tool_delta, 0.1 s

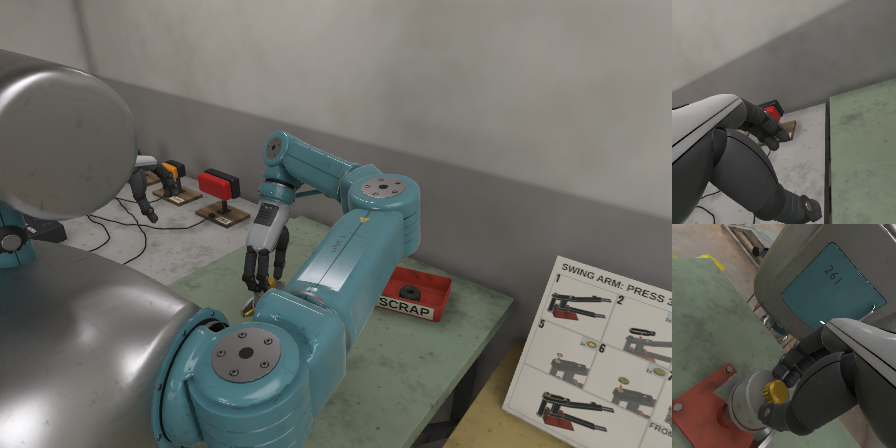R -111 482 696, 0 100 0, -42 0 -91, 30, tips 15 24 124, 22 69 125, 4 69 125. L -347 418 870, 30 95 14, -17 19 -97, 70, tips 16 -4 124, 22 -89 125, 4 -89 125. Base. Camera 1460, 0 47 88, 100 -1 0

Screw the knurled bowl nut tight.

R500500501501501500499t500502500i500499500m500498500 L499500500t500501500i500500500m500500500 B500500500
